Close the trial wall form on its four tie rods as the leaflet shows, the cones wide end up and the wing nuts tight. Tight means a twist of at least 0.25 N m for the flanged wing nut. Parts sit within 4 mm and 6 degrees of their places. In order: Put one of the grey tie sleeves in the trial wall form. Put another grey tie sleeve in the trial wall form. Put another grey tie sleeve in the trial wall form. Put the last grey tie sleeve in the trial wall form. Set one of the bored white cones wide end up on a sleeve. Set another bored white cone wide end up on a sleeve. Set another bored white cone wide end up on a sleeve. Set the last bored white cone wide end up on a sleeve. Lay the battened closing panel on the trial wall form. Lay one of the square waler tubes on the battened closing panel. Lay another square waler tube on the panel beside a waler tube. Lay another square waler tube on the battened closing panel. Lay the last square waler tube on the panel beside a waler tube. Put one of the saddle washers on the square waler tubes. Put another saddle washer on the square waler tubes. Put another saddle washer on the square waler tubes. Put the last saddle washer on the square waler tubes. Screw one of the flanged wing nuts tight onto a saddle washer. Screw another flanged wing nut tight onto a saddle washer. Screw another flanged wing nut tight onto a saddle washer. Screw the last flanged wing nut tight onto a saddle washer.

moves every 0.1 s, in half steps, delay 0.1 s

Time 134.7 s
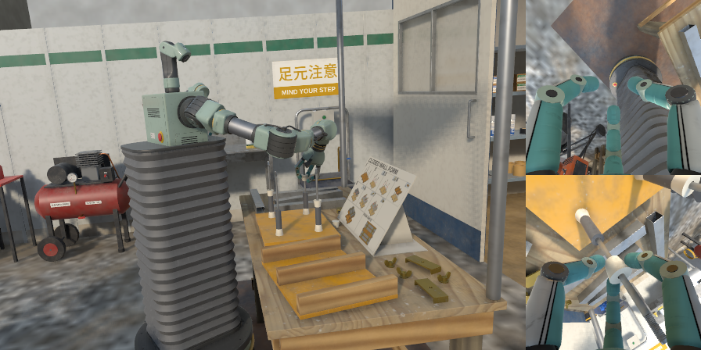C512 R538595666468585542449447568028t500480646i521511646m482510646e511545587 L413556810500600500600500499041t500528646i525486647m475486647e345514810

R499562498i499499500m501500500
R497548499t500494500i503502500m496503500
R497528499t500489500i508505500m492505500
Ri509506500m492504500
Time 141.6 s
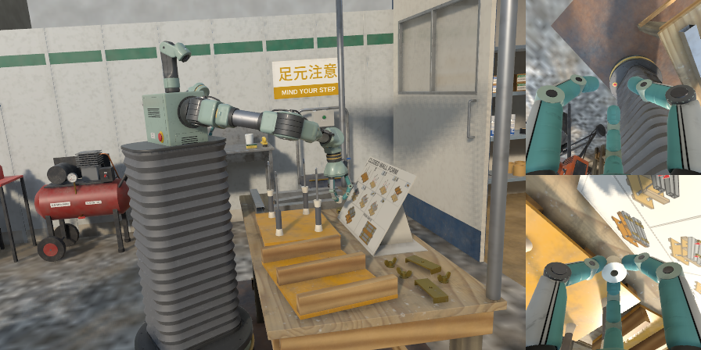C512 R568608642508600499538496408022t500482646i517510646m484510646e518532592 L413556810500600500600500499041t500528646i525486647m475486647e345514810

R462322485502566506500
R446328481502568506500
R429334480502568508500
R409346478504564507500
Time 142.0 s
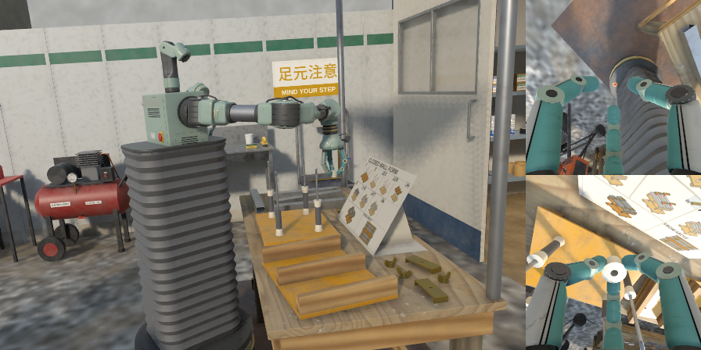C512 R562581640504600498504498400022t500482646i517510646m484510646e516521586 L413556810500600500600500499041t500528646i525486647m475486647e345514810

R390360478504560505500
R373390477504554505500
R368418479501546504500
R383450482501532504500
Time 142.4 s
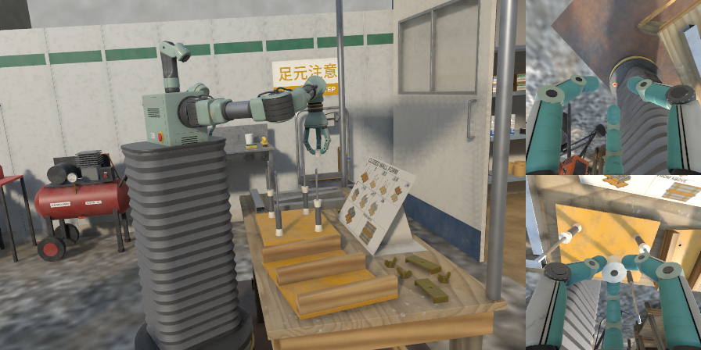C512 R546560637502600500472500404022t500482646i517510646m484510646e510514578 L413556810500600500600500499041t500528646i525486647m475486647e345514810

R410474486501520504500
R445490492
hold
hold
